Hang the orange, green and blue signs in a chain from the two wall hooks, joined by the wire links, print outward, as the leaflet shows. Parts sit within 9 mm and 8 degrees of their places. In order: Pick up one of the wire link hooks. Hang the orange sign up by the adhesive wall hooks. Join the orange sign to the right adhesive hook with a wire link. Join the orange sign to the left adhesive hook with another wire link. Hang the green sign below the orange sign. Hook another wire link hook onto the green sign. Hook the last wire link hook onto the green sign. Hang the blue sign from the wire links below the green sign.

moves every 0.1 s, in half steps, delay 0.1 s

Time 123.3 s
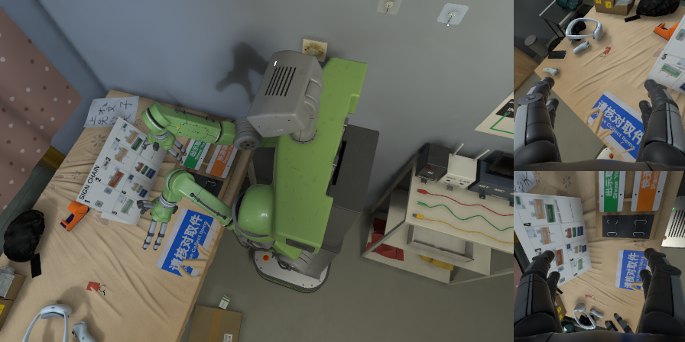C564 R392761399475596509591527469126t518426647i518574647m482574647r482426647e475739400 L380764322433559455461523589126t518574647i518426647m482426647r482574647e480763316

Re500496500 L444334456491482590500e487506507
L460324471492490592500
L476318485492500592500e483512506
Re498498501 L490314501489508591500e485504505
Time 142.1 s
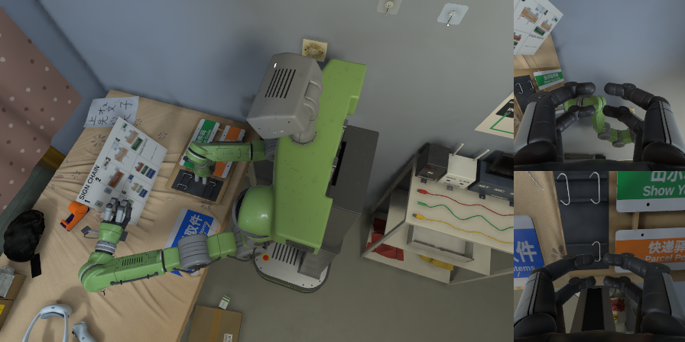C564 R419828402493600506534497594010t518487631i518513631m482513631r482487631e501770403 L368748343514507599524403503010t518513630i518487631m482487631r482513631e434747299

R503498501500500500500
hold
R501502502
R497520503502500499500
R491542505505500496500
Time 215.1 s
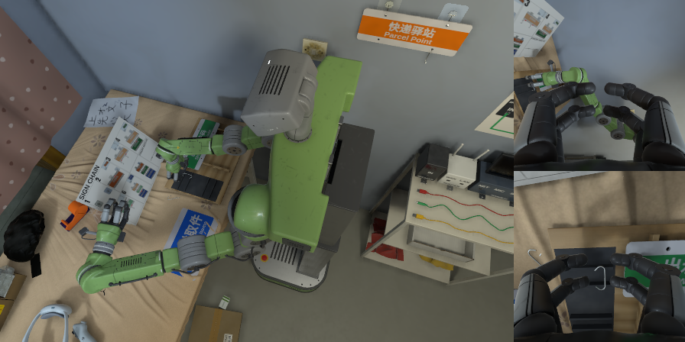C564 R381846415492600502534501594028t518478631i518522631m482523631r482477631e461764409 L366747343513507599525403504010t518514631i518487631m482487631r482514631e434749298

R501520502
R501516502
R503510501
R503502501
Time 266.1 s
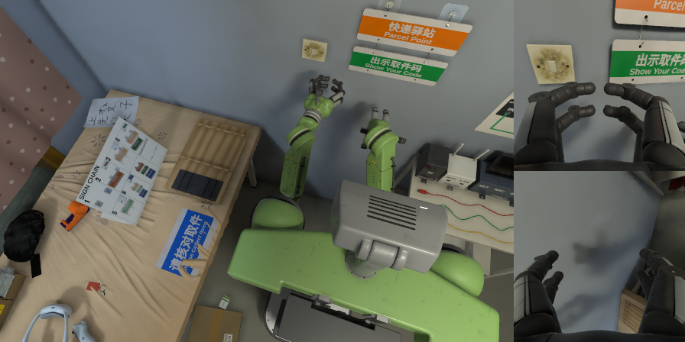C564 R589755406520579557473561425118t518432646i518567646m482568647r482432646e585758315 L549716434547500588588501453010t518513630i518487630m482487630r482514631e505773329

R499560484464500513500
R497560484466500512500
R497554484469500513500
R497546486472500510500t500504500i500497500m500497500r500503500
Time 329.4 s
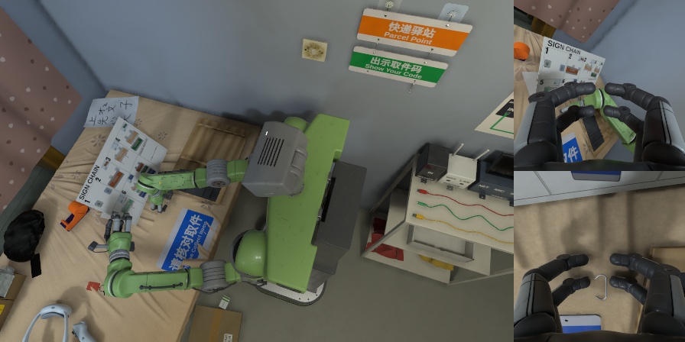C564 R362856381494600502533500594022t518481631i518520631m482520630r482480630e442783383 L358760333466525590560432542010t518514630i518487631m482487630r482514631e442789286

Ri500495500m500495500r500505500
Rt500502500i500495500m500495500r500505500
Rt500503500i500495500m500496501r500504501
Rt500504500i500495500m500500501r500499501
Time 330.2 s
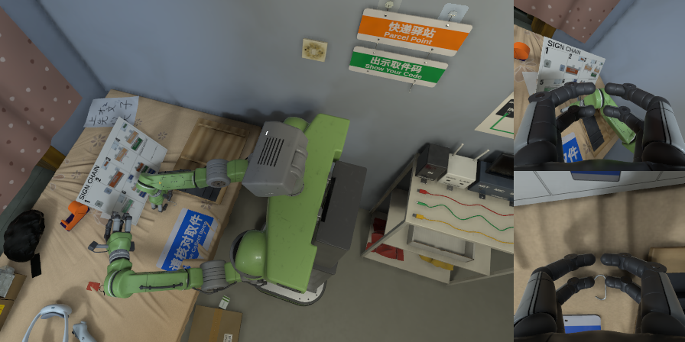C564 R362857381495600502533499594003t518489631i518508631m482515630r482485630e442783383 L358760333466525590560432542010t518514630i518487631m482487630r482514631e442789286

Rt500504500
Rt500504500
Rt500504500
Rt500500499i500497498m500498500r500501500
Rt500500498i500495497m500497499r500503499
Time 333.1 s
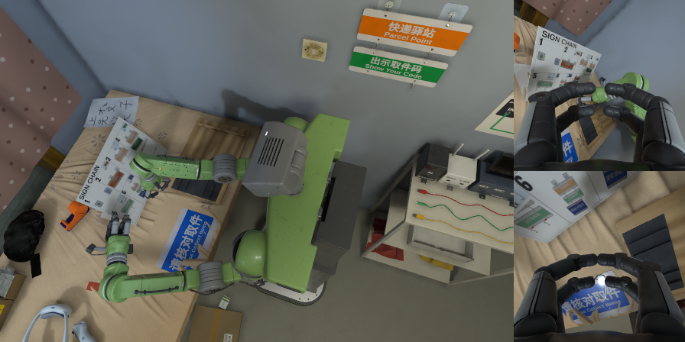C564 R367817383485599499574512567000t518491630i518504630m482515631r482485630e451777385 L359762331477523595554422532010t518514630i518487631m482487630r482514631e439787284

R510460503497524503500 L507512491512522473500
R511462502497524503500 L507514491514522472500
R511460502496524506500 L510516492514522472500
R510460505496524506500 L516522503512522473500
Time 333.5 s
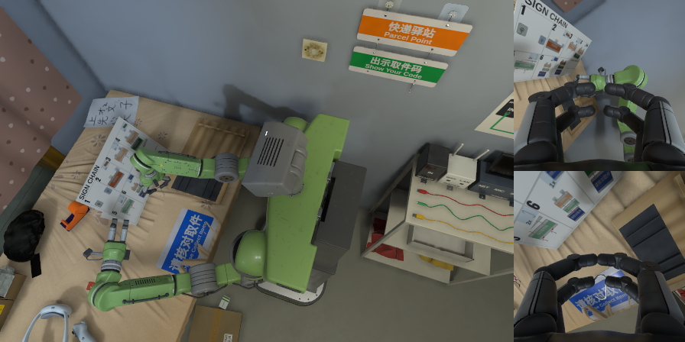C564 R369809383481598500584516552000t518491630i518504630m482515631r482485630e453775385 L361765329497516599541410516010t518514630i518487631m482487630r482514631e433783282

R510460505497524503500 L521530518512522475500
R512462504497522503500 L532546542511518477500
R512462504497522503500 L540558560509514482500
R512462504497524503500 L545560573505510490500
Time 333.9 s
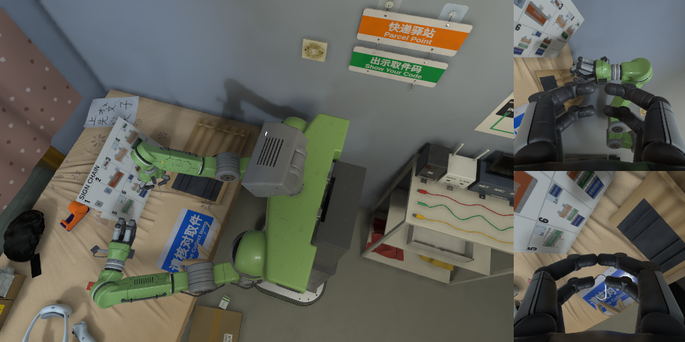C564 R370801384478598501591520537000t518491630i518504630m482515631r482485630e454773385 L367774337512508599527404504010t518514630i518487631m482487630r482514631e434786285

R511460502495524504500 L544558578
R511460502496524506500 L541552575
R510462505498524505500 L536546566500500500500
R508468504497520503500 L528536550
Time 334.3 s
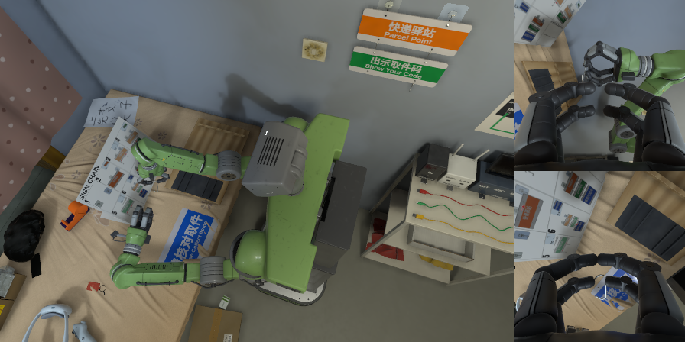C564 R372793384475597502595524519000t518491630i518504630m482515631r482485630e455771385 L375785352514506599525403503010t518514630i518487631m482487630r482514631e442794292

R507478502496514501500 L519524531
R505486502 L510512516
hold
hold
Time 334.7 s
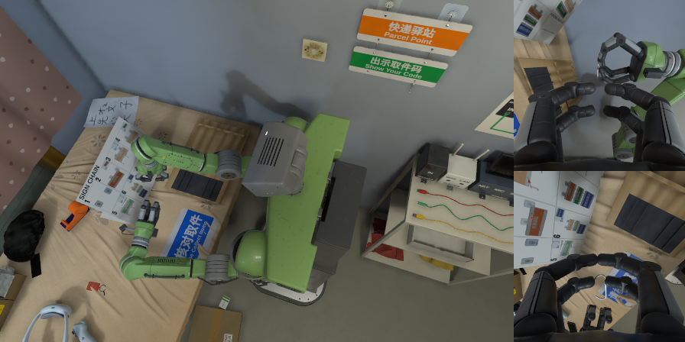C564 R372790385474597502596525513000t518491630i518504630m482515630r482485630e455769385 L377789356514506599525403503010t518514630i518487631m482487630r482514631e445796293

hold
L507500521502500499500
L511504538
Ri500497499 L511506545504500501500
L510506541504498501500
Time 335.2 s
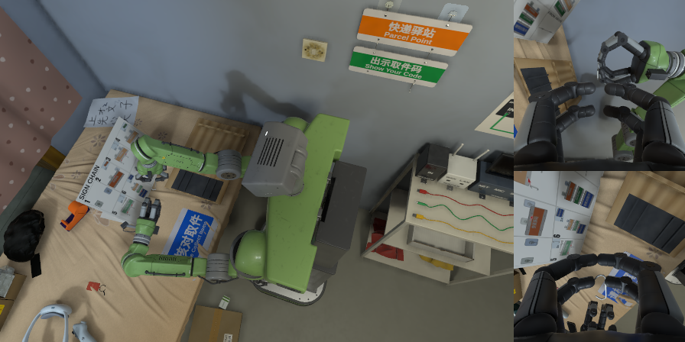C564 R372790385475597502596525513000t518491630i518504630m482515631r482485630e455769385 L378789361515505599525403502010t518514630i518487631m482487630r482514631e446798295

Rt500502499 L507502533
L507500527
L506500523
L505500521
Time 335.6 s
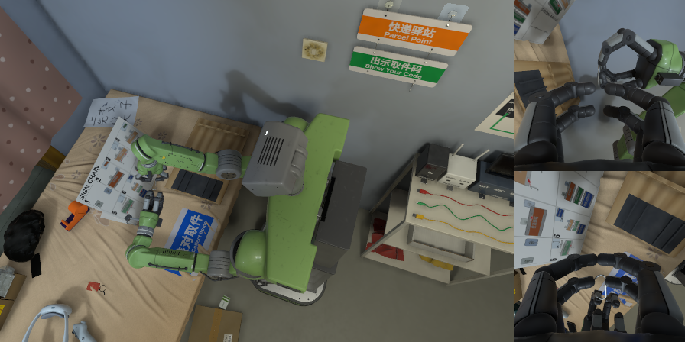C564 R372790385475597502596525513000t518491630i518504630m482515631r482485630e455769385 L379790368514504599525403500010t518514630i518487631m482487630r482514631e447799297

L505498513
Rt500501499
Ri500498498
hold
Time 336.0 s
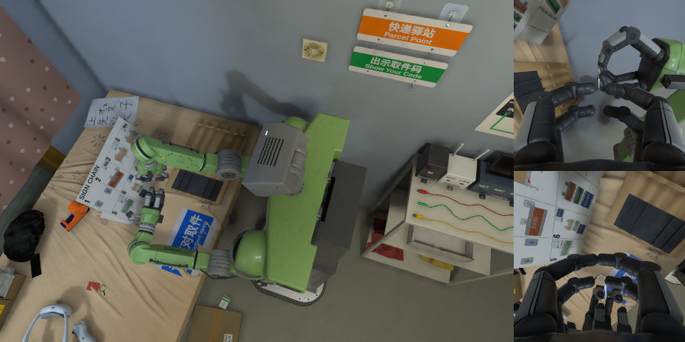C564 R372790385475597502596525513000t518491630i518504630m482515631r482485630e455769385 L380790370514504599525403500010t518514630i518487631m482487630r482514631e447799298

Lt500495500i500505500m500505500r500495500
Ri500498499
Li500505500r500495500
Lt500496500i500505500m500505500r500495500
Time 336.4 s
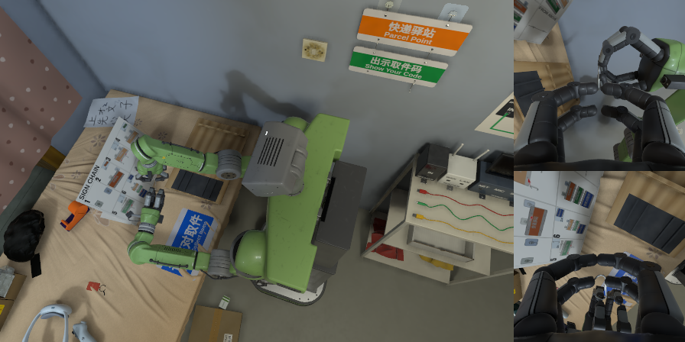C564 R372790385475597502596525513000t518491630i518504630m482515630r482485630e455769385 L380790370514504599525403500001t518509630i518491631m482491630r482509631e447799298

Li500505500m500505500r500495500
Lt500496500
Lt500501500i500502499m500501499r500498499
Lt500499498i500505496m500504497r500496496
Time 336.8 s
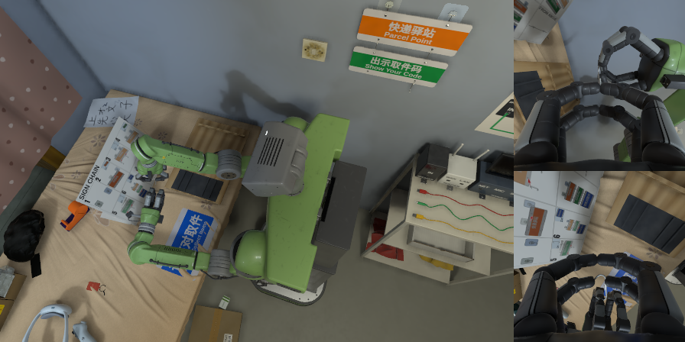C564 R372790385475597502596525513000t518491630i518504630m482515631r482485630e455769385 L380790370514504599525403500000t518508631i518494631m482493631r482507631e447799298

Lt500498498i500506496r500495496
Lt500496498m500506497r500494497
Li500506497m500506497r500494497
Lt500495497i500507496m500507496r500493496
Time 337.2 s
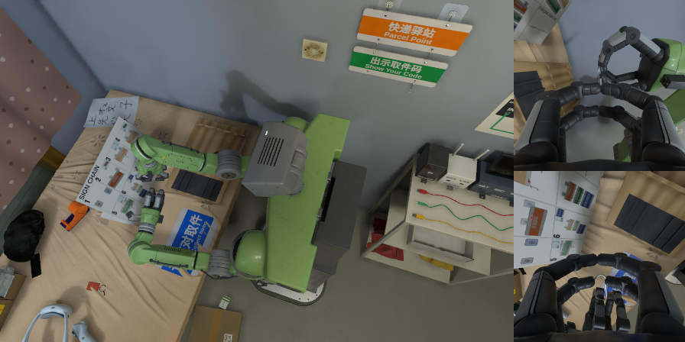C564 R372790385475597502596525513000t518491630i518504630m482515631r482485630e455769385 L380790370514504599525403500000t518508630i518494631m482494630r482506630e447799298

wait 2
Rt500500499i500499499m500497499r500502499
Rt500494500i500507500m500501499r500498499
Rt500488501i500516501m500505500r500494500
Rt500487502i500518501m500507500r500493500
Rt500492501i500513501
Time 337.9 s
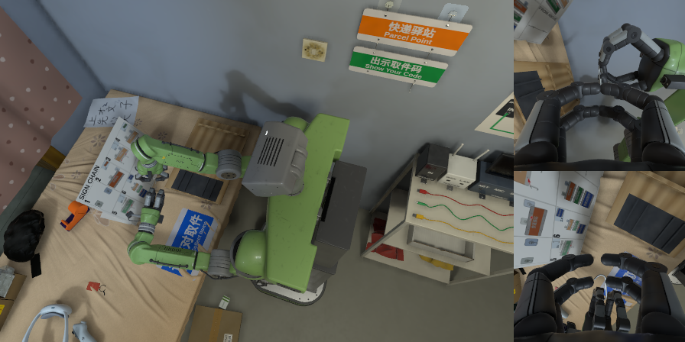C564 R372790385475597502596525513020t518481631i518517631m482519630r482481630e455769385 L380790370514504599525403500000t518508630i518494631m482494630r482506630e447799298

Rt500497500i500506500
Rm500501500
hold
R504490501t500501500i500499500
R510472499
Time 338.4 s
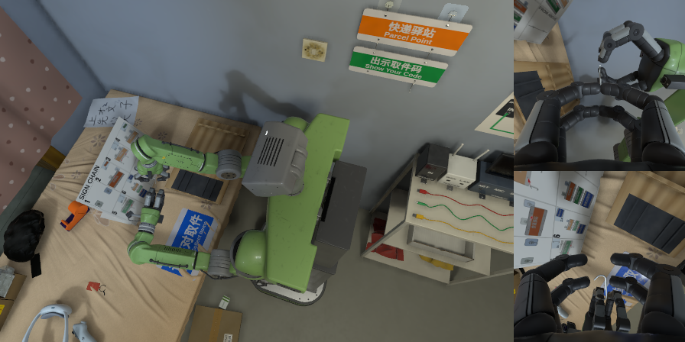C564 R373790385475597502596525513028t518478631i518522631m482522631r482478630e455769385 L380790370514504599525403500000t518508630i518494631m482494630r482506630e447799298

R515454499t500506500i500495500m500495500r500505500e508460499 Le498502501
R517446500i500495500
R517456513501506504500i500495500m500495500
R512478536501516508500t500502500i500495500m500495500r500505500e511498513
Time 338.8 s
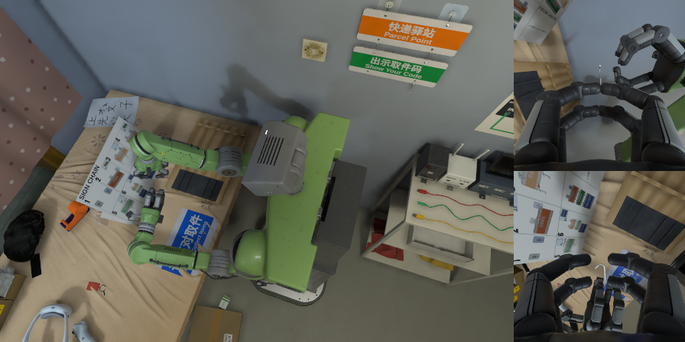C564 R375780385473596503596526512018t518483631i518518631m482517631r482482630e457761385 L380790370514504599525403500000t518508630i518494631m482494630r482506630e447799298

R507502557498526511500t500502500i500495500m500495500r500505500e516520522 Le496500501
R503524569496530514500t500503500i500495500m500495500r500505500
R501538576499532515500t500504500i500495500m500495500r500505500 L502494499499498503500
R501544576499532515500t500504500i500495500m500495500r500505500 L499488496498494507500
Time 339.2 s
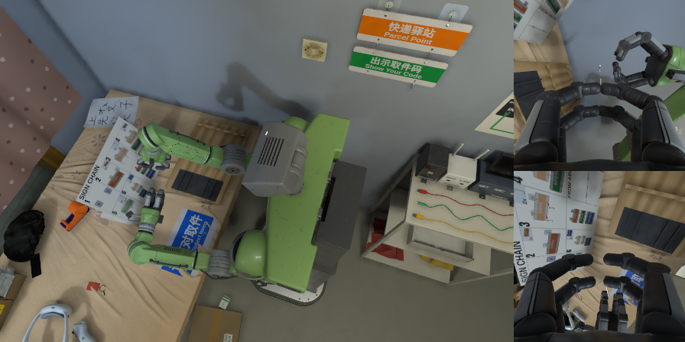C564 R375784399465594508593535492009t518486631i518512631m482512631r482488630e460769390 L379790370513504599525403500000t518508630i518494631m482494630r482506630e447799298

R501540570499532515500t500504500i500495500m500495500r500505500 L497480491496488514500
R500536561498528513500t500504500i500495500m500495500r500505500 L494472489493482522500
R501530551500522511500t500504500i500495500m500495500r500505500 L493466486490478525500
R502520535501516508500t500505500 L491464486490478527500
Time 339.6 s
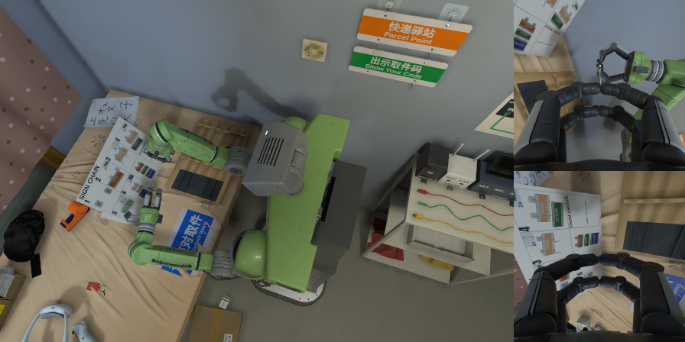C564 R375792412459590514586543473000t518491631i518506631m482507631r482493631e463780394 L377785368501510600537408509000t518508630i518494631m482494630r482506630e451799296

R503512520500510506500t500502499i500499499m500499499r500501499 L490462484491476529500
Rt500502498i500495497m500495497r500505497 L490464484491476529500
R503500501t500502498 L490464484490476527500
Rr500505498 L491464486490476527500
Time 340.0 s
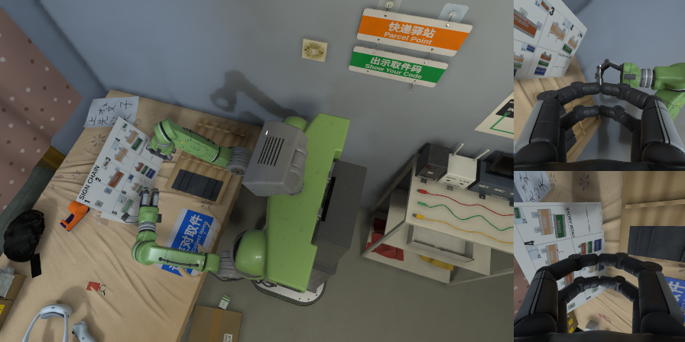C564 R375793415457589516583546469000t518493631i518505631m482506631r482494631e464783395 L374778365481515597552418523000t518507630i518494631m482494630r482506630e457799296

Ri500496498m500495498 L491464486490476527500
L491464486491476529500
Rm500496498r500504498 L491464486491476529500
L491464486491476529500
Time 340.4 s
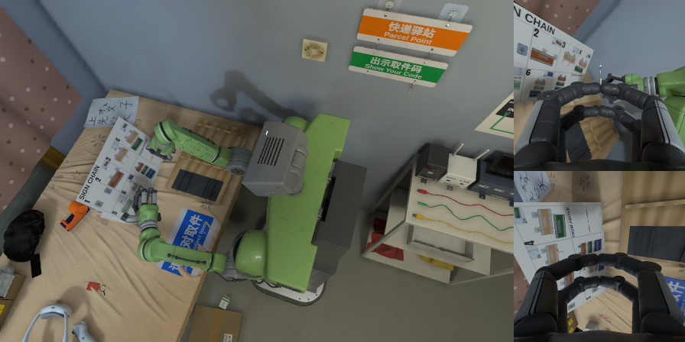C564 R375793415457589516584546469000t518493631i518505631m482506631r482494631e463782395 L371771362462516591562432538000t518507630i518494631m482494630r482506630e461800295

L491464486490476527500
Rr500503498 L491464486490476527500
Ri500497498 L491464486491476529500
Rt500501498 L492466488491476529500
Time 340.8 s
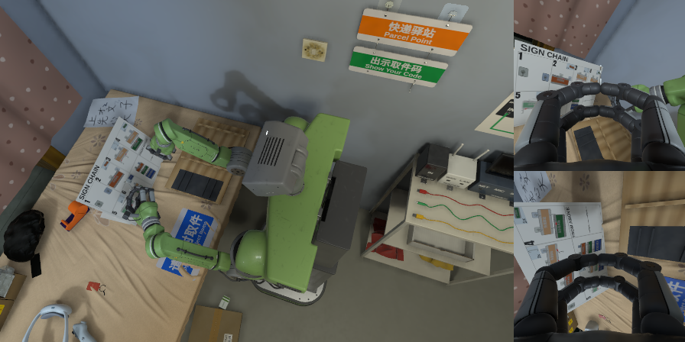C564 R375793415457589516584546469000t518493631i518505631m482506631r482494631e463782395 L368763358444513582566448554000t518507630i518494631m482494630r482506630e465801296

Rm500497498 L489466487490476527500
Rt500501499 L489466487490474527500
L491466486491474529500
Rr500503498 L492466488489476529500
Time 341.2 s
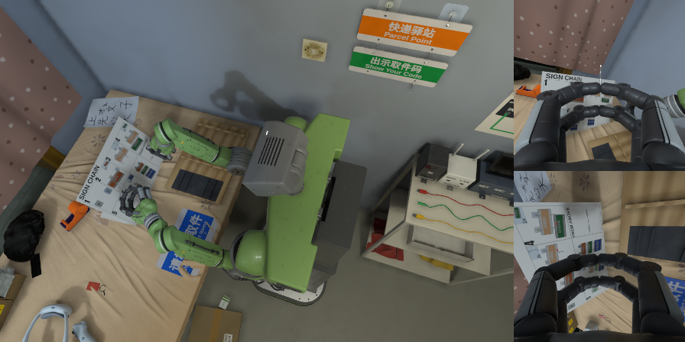C564 R375793415457589516584546469000t518492630i518505630m482506631r482494631e463782395 L365756355428506569564466569000t518507630i518494631m482494630r482506630e468802297

Rt500502499 L491464486489476529500
L489464487491476529500
L489462487491476529500
Rm500498498r500502498 L489458487490476527500
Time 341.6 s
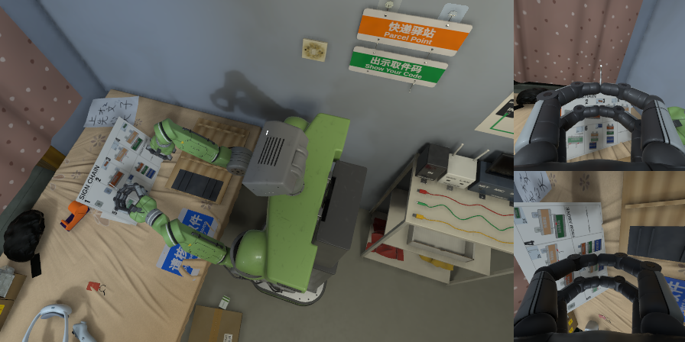C564 R375793415457589516584546469000t518492630i518505630m482506631r482494631e463782395 L362749352418494556556484581000t518507630i518494631m482494630r482506630e468804298

L489446487490476527500
L491430486492476526500
L494420489495482521500
Ri500498499 L498414494496490512500
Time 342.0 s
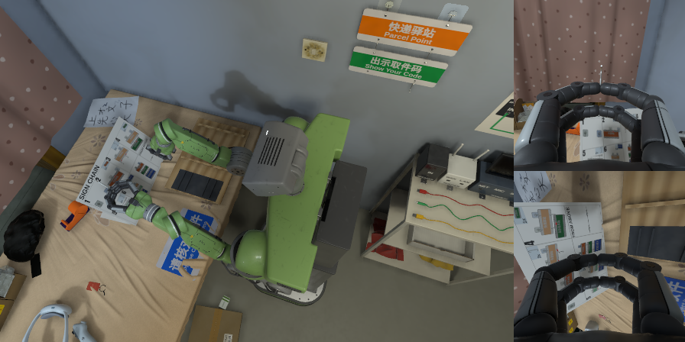C564 R375793415457589516584546469000t518492630i518505630m482506630r482493630e463782395 L359735349412482544544499590000t518507630i518494631m482494630r482506630e464802301

Rt500501499 L501422497
L504440499
L504466499
L502484499
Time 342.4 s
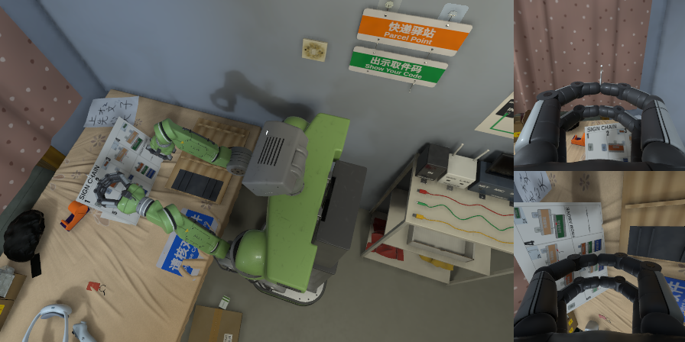C564 R375793415457589516584546469000t518492630i518505630m482506630r482493630e463783395 L359722349411481542543500590000t518507630i518494631m482494630r482506630e458795304

L502496499
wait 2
Rt500499502i500500502m500501502r500499502
Rt500486511i500515512m500515512r500486511
Rt500461519i500542520m500542520r500458520
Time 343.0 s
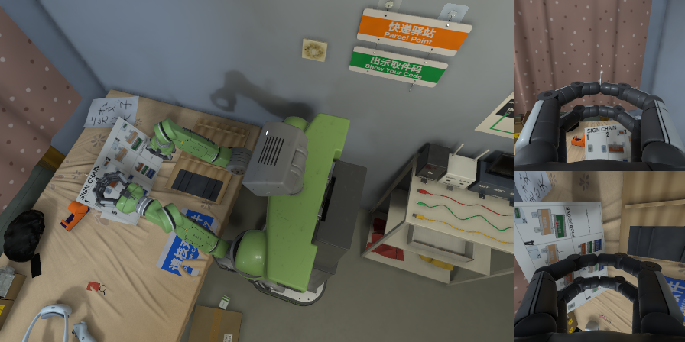C564 R375793415457589516584546469000t518491632i518505632m482507632r482492631e463782395 L359722349411481542543500590000t518507630i518494631m482494630r482506630e457795304

Rt500445515i500561515m500561515r500439515
Rt500454505i500555503m500554503r500446504
Rt500474498i500533496
Rt500487497m500512496
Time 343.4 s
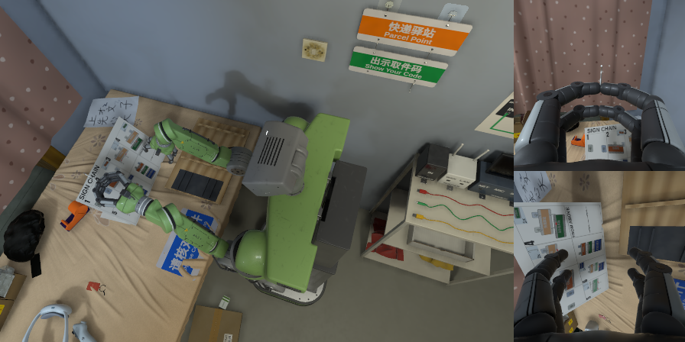C564 R375793415457589516584546469116t518434649i518567649m482568649r482432649e463782395 L359722349411481542543500590000t518507630i518494631m482494630r482506630e457795304

Lm500506496r500494496
Rt500495499r500499500 Lm500505496r500495496
Lm500506496r500494496
R502510499t500506500i500495500m500494500r500506500
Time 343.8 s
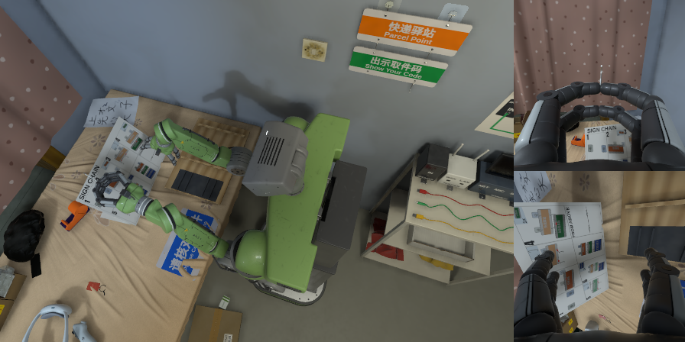C564 R375793415457589516584546469126t518425647i518574647m482575647r482425647e463782395 L359722349411481542543500590000t518507630i518494631m482494629r482506630e457795304

R503530501
R501552502
R500566500499500498500t500503499i500497499m500496499r500504499e506520500 Le486512507
R502566499t500503500i500496500m500496500r500504500
